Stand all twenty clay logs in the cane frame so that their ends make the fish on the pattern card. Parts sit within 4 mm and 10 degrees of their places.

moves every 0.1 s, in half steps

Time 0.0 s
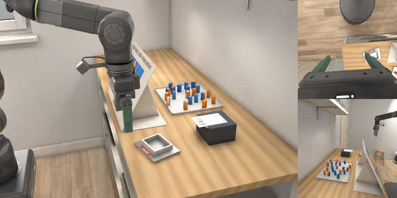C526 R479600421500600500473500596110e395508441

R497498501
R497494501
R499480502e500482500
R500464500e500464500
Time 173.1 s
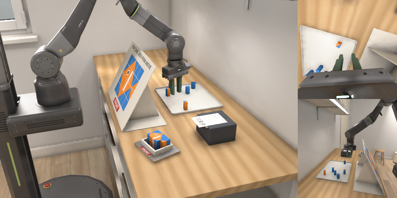C526 R522643560502600502419503442026e456518563

R481514626497500505500
R479516623498498504500
R478516611
R479512593
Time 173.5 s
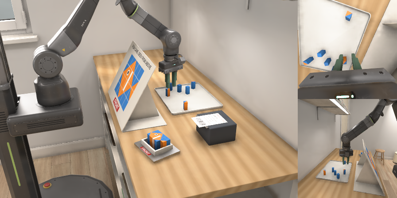C526 R518647586500600500419500441026e455520578

R482506567
R486502542
R492500519
hold
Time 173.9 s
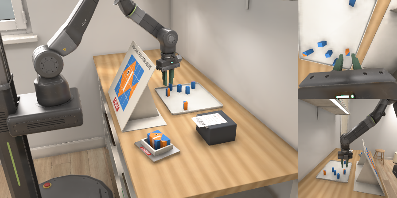C526 R516648594500600500419500441026e454521583

hold
hold
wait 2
R499498497
hold
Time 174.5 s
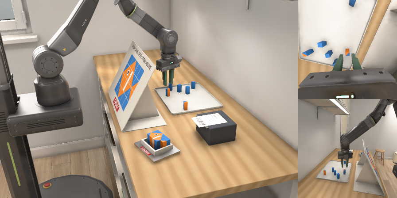C526 R516648594500600501419500441026e454521583

hold
hold
R498516499
R499530497
R499530497
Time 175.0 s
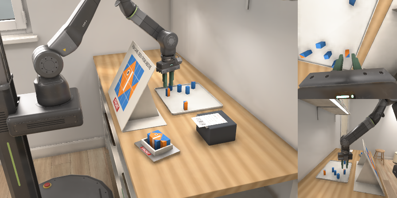C526 R516651593500600501419500441026e456523584

R498522499
R498514499
hold
hold
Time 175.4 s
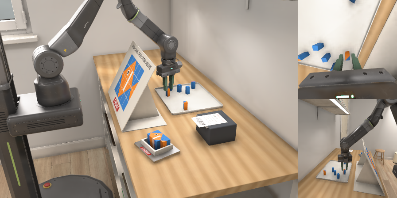C526 R516654593500600501419500441026e457525585

R498498499500500500487
hold
hold
hold
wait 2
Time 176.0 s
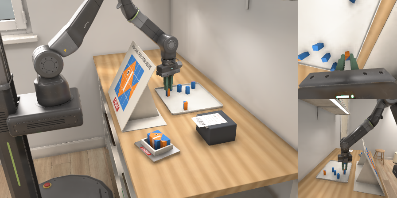C526 R516654593500600501419500441015e457525585

R498480499500500500497
R498460495
R503448474
R508448447
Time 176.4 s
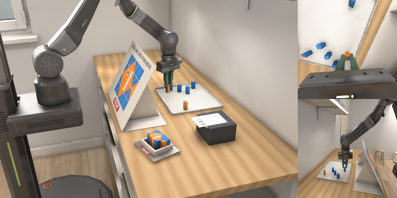C526 R516649592500600501419500441015e454521582

R515464415
R517484389
R517494377
R514494378501500498500
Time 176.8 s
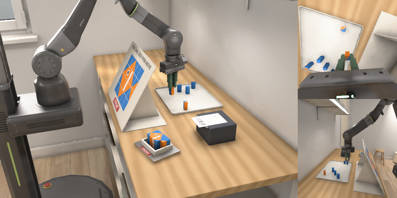C526 R520643569499600501419500441015e455518570

R510494378502502496500
R505494378500502496500
R502494378501502494500
R497496380504502493500
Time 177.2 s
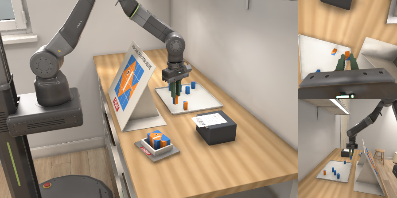C526 R522642542503600503419504442015e456518555

R491496379504504493500
R484496380504504493500
R475496382504502493500
R470496384504502493500
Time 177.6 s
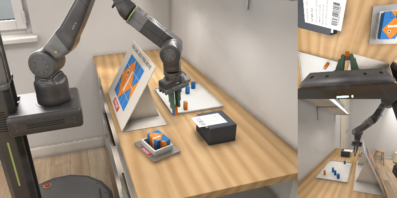C526 R519641516508599507418510444015e455517540

R465496385504504493500
R456496388504504493500
R451498389504502493500
R451498394504502493500
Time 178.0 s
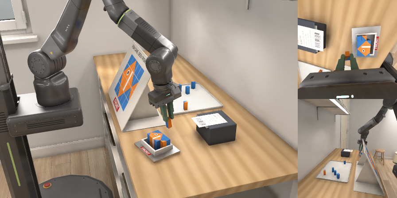C526 R510641491513599510417517446015e450517525

R454498404503502495500
R462498420500502496500
R472500442499502497500
R481500464
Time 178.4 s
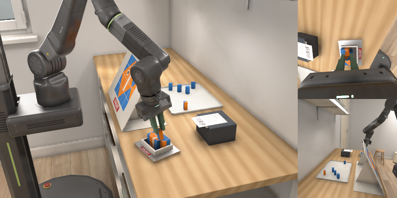C526 R502641473517598511417520448015e446519515

R491500484500500500500
hold
hold
hold
hold
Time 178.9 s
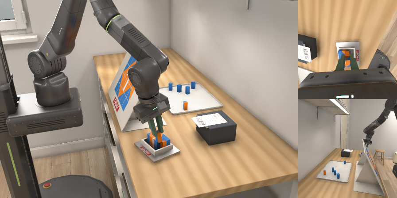C526 R502641471517598511417520448015e446519514

hold
R498498504
hold
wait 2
R496510503
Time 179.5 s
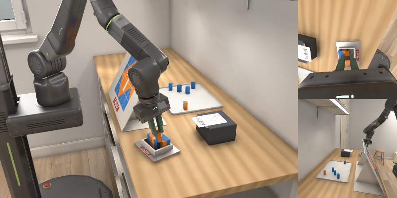C526 R502641471517598511417520448015e446519514

R495524504
R498528504
R499524502
R498524504
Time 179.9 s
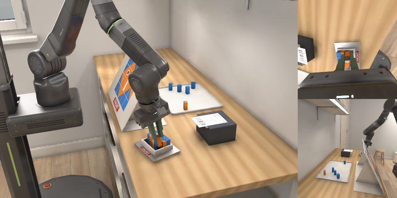C526 R501647471517598511417520448015e448522512

R498524504
R501522503
R503516504
R501508503
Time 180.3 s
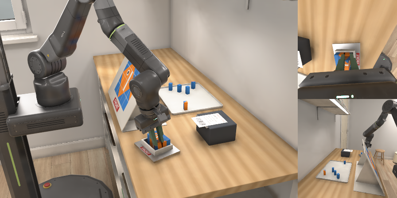C526 R502652472517598512417520448015e451524511

hold
hold
R497500501
R497502501500500500516
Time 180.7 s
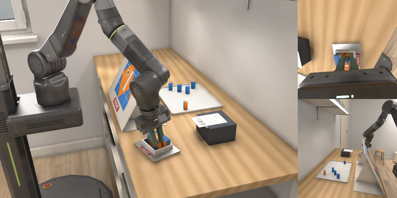C526 R502653472517598511417520448015e451524511

R497502501
hold
hold
hold
hold
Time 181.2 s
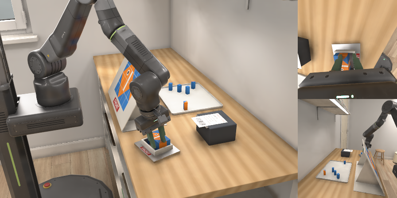C526 R502653472517598512417520448031e451525511

R500482504
R507466513500500500495
R527460542
R548464574
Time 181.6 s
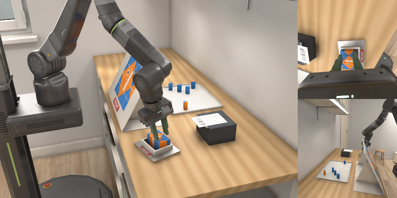C526 R506647478517598511417520448031e450522515

R559466596
R557472604
R553478608
R546484612501502498500
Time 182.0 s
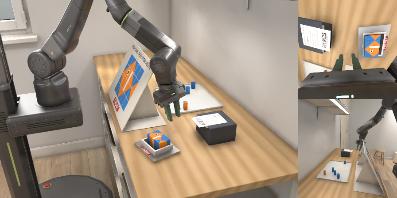C526 R519641500517598511417520448026e453518528

R539492617500506500500
R532498617499512502500
R525504618499520502500
R516506620498526504500
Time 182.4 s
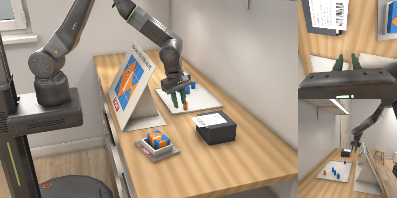C526 R525642526516598508411518458026e455517543

R509508621497530505500
R503510620499534506500
R496512621499536506500
R493512621499538506500
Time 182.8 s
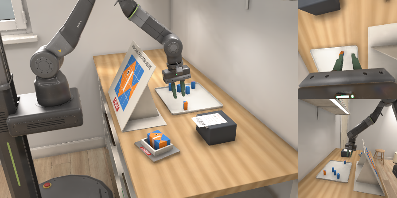C526 R526644549513599503403513478026e456518559

R489512621501542507500
R487510620500542509500
R485508619501540510500
R484508621502540508500
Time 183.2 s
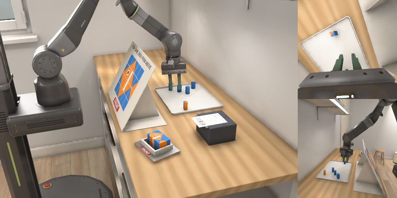C526 R524646576507600500401507509026e456520574

R484506621503538506500
R483504618503534506500
R486502606502528505500
R488500589503522504500
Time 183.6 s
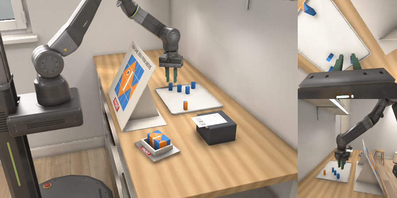C526 R520648603502600499407502536026e455524587

R491500563503516504500
R494498540503510504500
R498498520502506501500
hold
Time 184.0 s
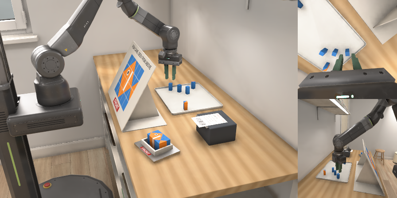C526 R520648611500600500409500542026e454525592

hold
hold
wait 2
R498498495
hold
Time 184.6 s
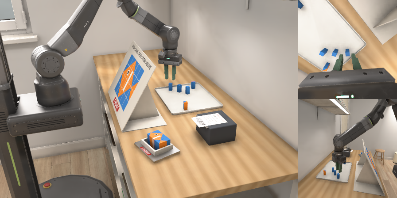C526 R520648611500600500409500542026e454525592

hold
hold
R498514499
R498530499500498500500
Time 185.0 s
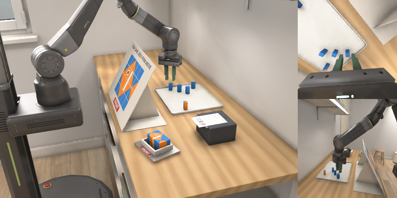C526 R520650611500600500409500542026e455526592

R498532499
R498522499
R498512499
hold
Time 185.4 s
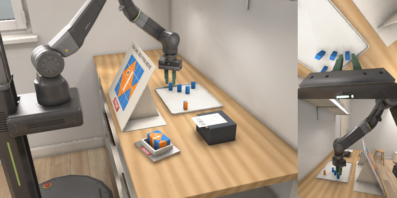C526 R520654611500600500409500541026e457529594

R498500499
R498498499500500500487
hold
hold
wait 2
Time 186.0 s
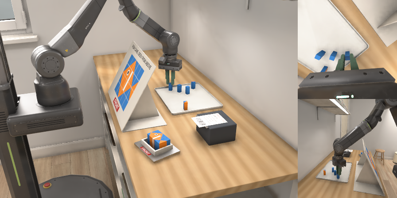C526 R520655611500600500409500541015e457529594

hold
R498500499500500500497
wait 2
R498480499
R498458495
R502446471
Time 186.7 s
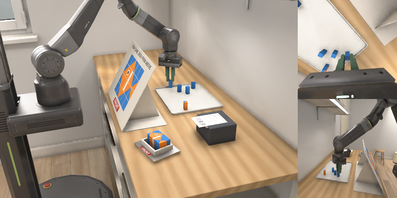C526 R520649610500600500409500541015e456527593

R505446441
R510456410
R515470388
R518478378
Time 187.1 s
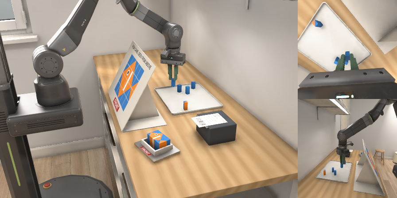C526 R523641589500600501409500541015e454520582

R518478378
R518476380
R514480378
R511484376
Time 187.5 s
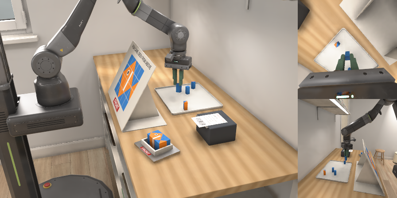C526 R526637566500600501409500541015e455518568

R508486377
R502490376500502500500
R494494376500504500500
R485500378498510499500
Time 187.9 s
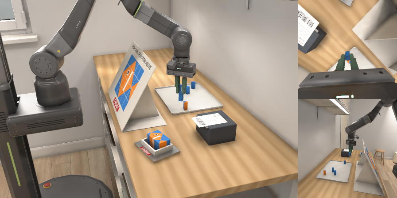C526 R526635536500600501410499544015e457518554

R476504380498518499500
R465508381498526499500
R454512384498532499500
R443514392498536499500
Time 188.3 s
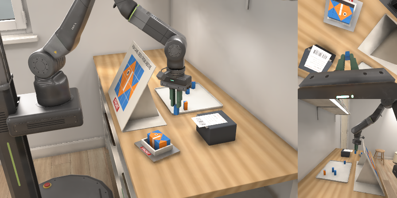C526 R518638510501600501421500561015e455518541

R432514399498538499500
R420514409498536499500
R412512418497534501500
R414508433497528501500
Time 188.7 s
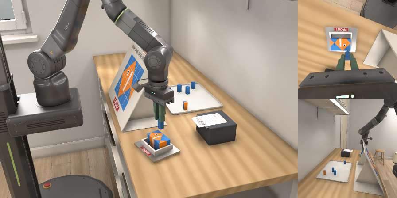C526 R501641490501600500440501580015e450516530

R423504449498522499500
R440502468500514500500
R459500482499506502500
R481498494
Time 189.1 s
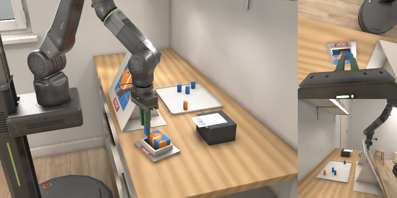C526 R490641484501600499447501585015e444513525

R493498501
hold
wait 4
R498498504
hold
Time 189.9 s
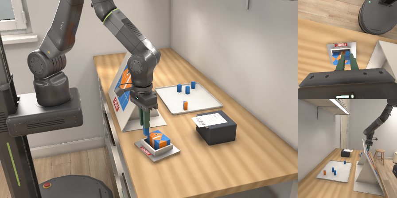C526 R490641484501600499447501585015e444513525

hold
hold
R499512502
R499526502501500498500
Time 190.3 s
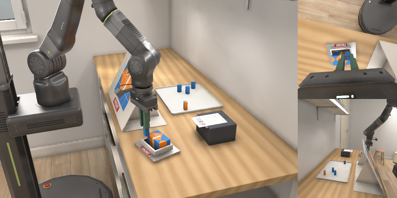C526 R490643484501600499447501585015e445513525

R498530504
R498526504
R498524504
R496524503
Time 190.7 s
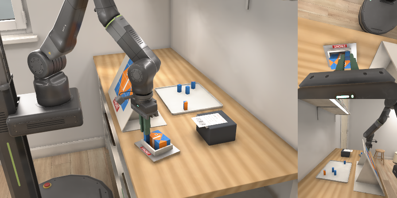C526 R490649484502600499447501585015e448516523

R496522503
R496516503
R499510502
R499506502
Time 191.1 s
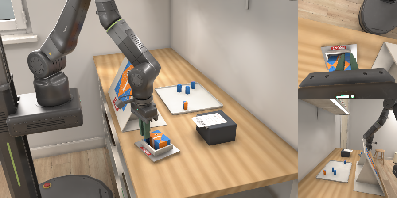C526 R490653484501600499447501585015e450518522

hold
hold
R497500501500500500516
hold
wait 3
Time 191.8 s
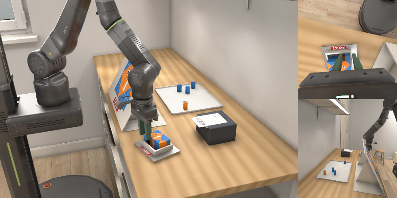C526 R490653484501600500447501585031e451519522

hold
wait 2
R503482504
R515468510500500500495
R549464527
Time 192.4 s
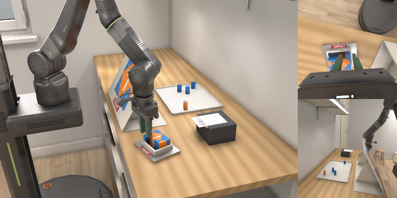C526 R491650485501600500447501585031e449517523

R584468543
R603468554500506500500
R606466560500512500500
R601468569500516500500
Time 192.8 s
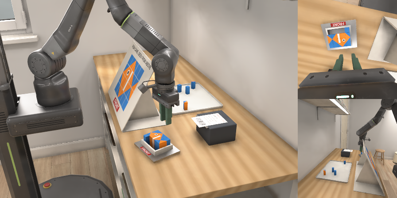C526 R512643496501600499451501587026e455519532

R595472577501520498500
R584478589501526498500
R573486601501528498500
R555496612501528498500
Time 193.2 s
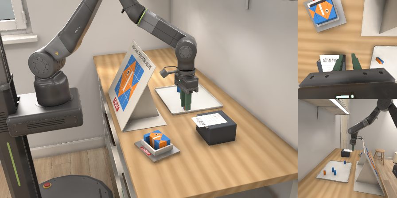C526 R531639515501600499467501595026e462523542

R535504619503528499500
R511514622502524501500
R496522621500520500500
R486528609501514498500
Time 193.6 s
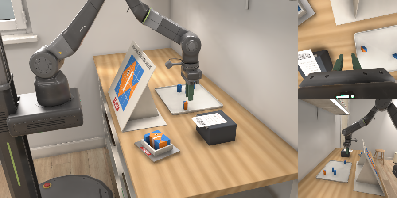C526 R536641538500600499484501599026e464525556

R483530591503510499500
R484526562
R491518538
R495508518
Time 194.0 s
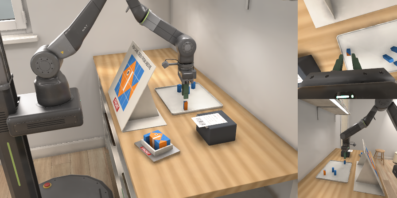C526 R533647556500600500490500599026e465526563

hold
hold
hold
hold
R498514499
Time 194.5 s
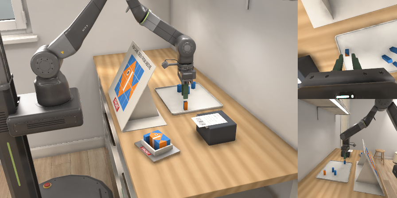C526 R533648556501600500490500599026e465526564

R498528499498502499500
R498530499
R500522500
R498512499
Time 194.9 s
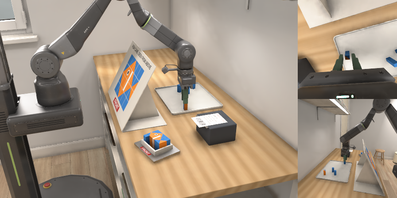C526 R533654556501600500491500600026e468529564

R498504499
hold
hold
R499498502500500500487
hold
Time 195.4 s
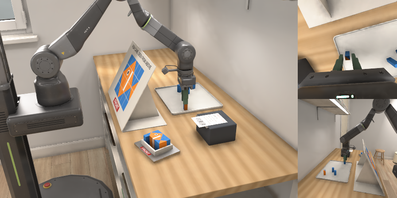C526 R533654556501600500491500600026e468530564

hold
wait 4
R498498499500500500497
hold
hold
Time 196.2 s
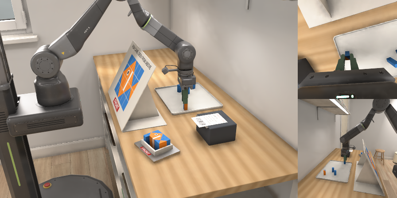C526 R533654556500600500491500600015e468530564

hold
R497482501
R499460497
R500438479503496499500
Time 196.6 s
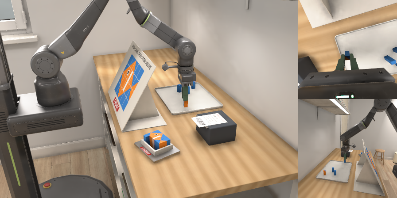C526 R533649556501600500490500600015e466527564

R501428457504490500500
R501430428506486501500
R498442403506484501500
R491450391508482502500
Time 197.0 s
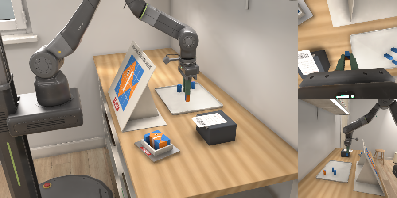C526 R533635538500600505479495598015e461521554

R484454391508480502500
R472462392508480502500
R460472394507478504500
R442486398507478504500
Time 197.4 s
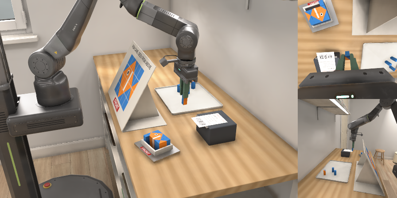C526 R526628515497599511464488593015e457519541

R429500404507478504500
R419516415507480504500
R414528424505482503500
R413538425504486502500
